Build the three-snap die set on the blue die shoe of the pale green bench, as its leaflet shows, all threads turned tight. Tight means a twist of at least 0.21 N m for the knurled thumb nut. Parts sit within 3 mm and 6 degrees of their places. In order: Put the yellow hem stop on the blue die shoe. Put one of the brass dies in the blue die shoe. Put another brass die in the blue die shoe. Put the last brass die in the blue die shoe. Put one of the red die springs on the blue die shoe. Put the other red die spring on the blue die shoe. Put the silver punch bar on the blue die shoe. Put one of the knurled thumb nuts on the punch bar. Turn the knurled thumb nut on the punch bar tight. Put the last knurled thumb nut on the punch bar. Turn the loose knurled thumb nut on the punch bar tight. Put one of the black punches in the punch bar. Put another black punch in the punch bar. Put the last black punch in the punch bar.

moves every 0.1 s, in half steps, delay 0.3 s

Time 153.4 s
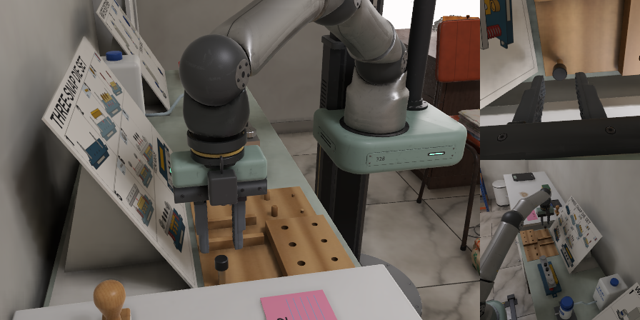C526 R492597384500600500598500517032e536529463

R500508500
Re493500504
hold
R498500500500500500467
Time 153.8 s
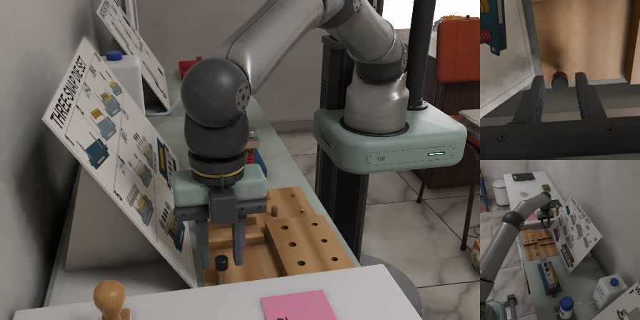C526 R492603384500600500598500517032e536530462

R500502500
hold
hold
hold
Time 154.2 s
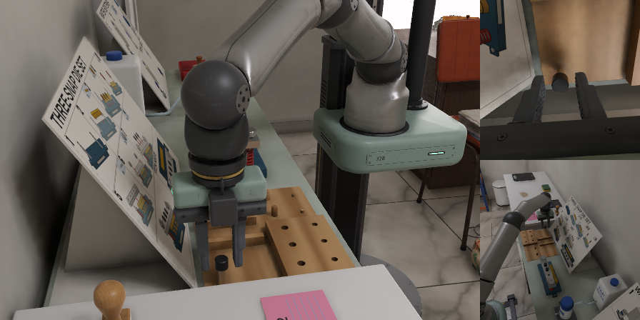C526 R492604384500600500598500518024e535530462

hold
R500480500
R500454502
R502424510
R501410522
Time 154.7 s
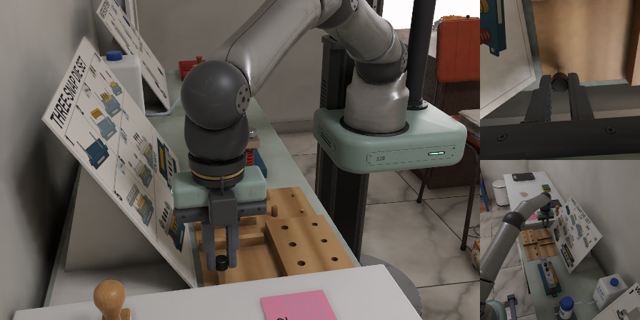C526 R492603384500600500598500518016e535530462

R501422551
R503446579
R505468597
R505484605
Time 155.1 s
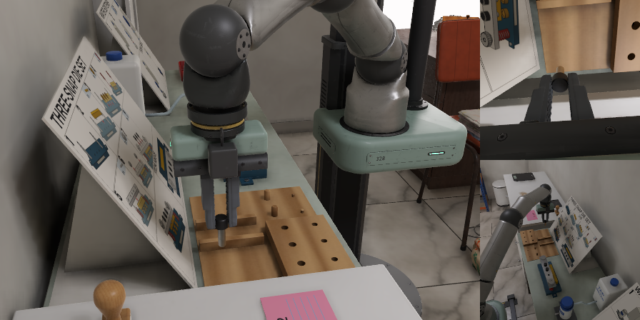C526 R492587388500600500598500518016e536524465

R505492607e520430582
R503492608e520440580
R503492608e525446574
R505492605
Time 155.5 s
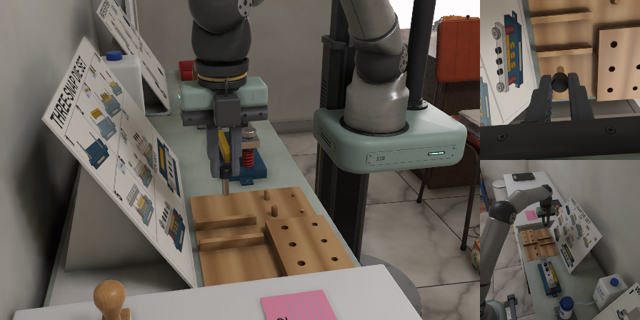C526 R493581409500600499598500517016e541505481

R505494605
R505494605
R505492607
R505492607
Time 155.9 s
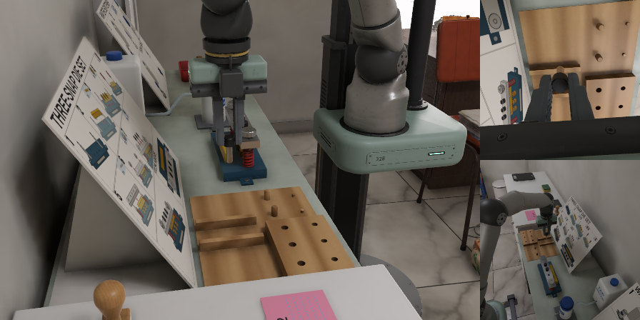C526 R494580433500600499598500518016e547492498

R503492606
R503492606
R505492605
R505494607
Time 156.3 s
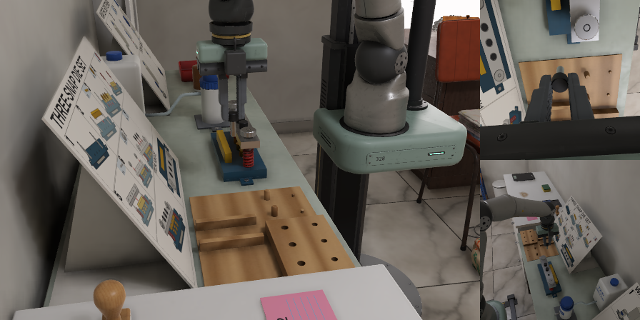C526 R496578456500600499598500518016e555485512

R505498607
R504506602
R502524573
R501538541
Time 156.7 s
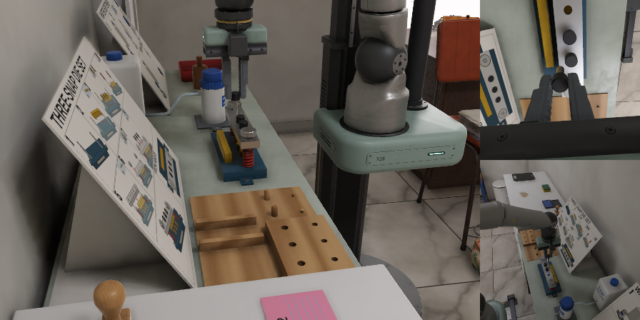C526 R497577480500600499598500518016e565480523

R500528516
hold
R500500500
hold
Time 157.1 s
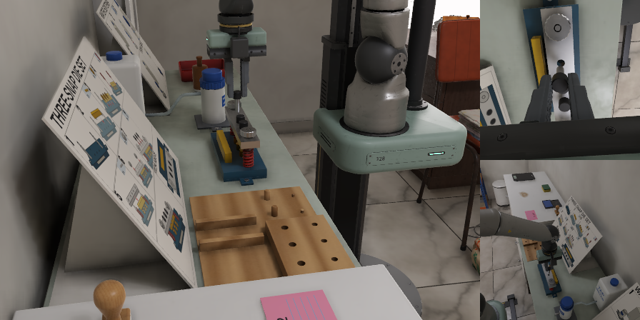C526 R497583494500600500598500518016e569480528

hold
R502506500
R502512500
R500516500
R500518500
R500522500
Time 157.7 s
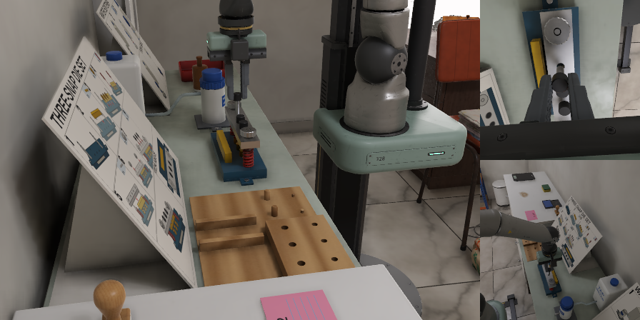C526 R497583494500600500598500518016e568480528

R500526500
R500528500
R500526500
R500516500
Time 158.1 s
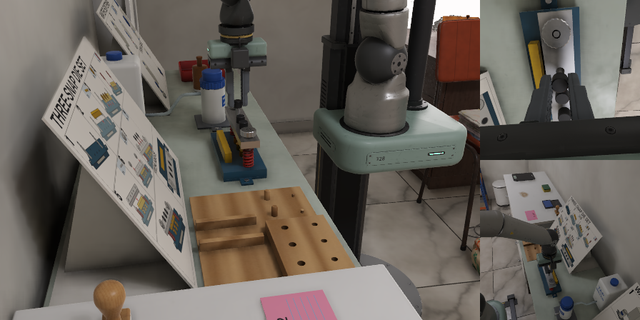C526 R497588494500600500598500517016e566480527

hold
hold
R500504500500500500510
hold
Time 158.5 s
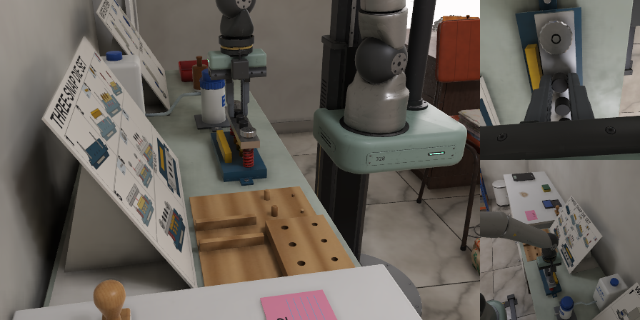C526 R497592494500600500598500517016e564480525

hold
hold
R500486500
R500464500
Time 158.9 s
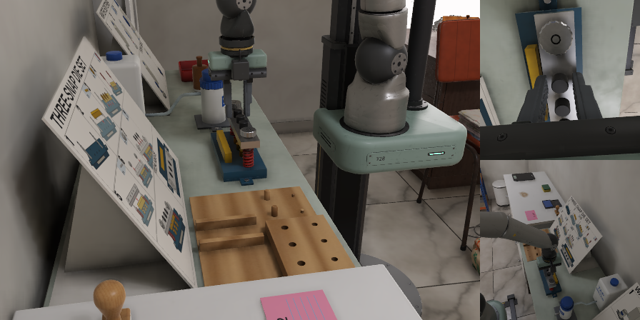C526 R497593494500600500598500517026e563481525

R502436500
R500412500
R500408500500500500533
R500422500
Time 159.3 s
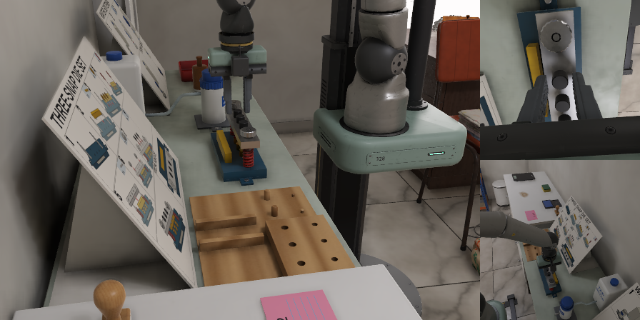C526 R497589494500600500598500517026e565480526

R500446500
R500476500
hold
hold
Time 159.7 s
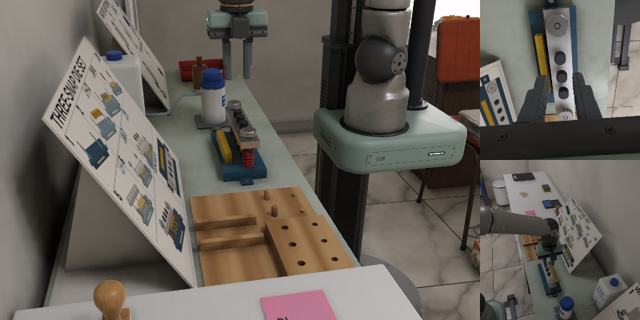C526 R497571494500600499598501518026e573479531

hold
hold
hold
hold
